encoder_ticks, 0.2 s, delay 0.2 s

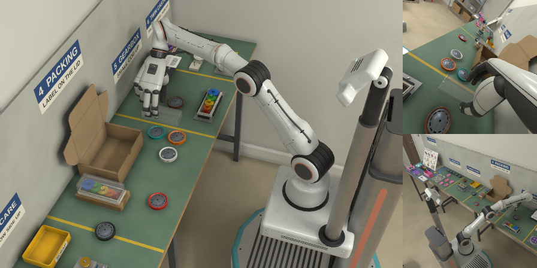R joints 21 44 50 -6 124 -152, 683 -105 59, 0 4 -100, 1 100 4, 70, tips 21 21 177, 34 112 178, 9 112 178, -14 57 94, -31 55 85. Torso joints 288. Base. Camera 43 1178 1380, 23 -65 -72, -94 -33 -1
2288,2551,2612,1974,3458,318,70,21,21,177,34,112,178,9,112,178,-14,57,94,-31,55,85,288,0,0,2048

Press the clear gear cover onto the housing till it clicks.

2288,2559,2634,1993,3422,322,64,21,22,177,34,110,177,9,110,178,-14,57,94,-30,55,86,288,0,0,2048
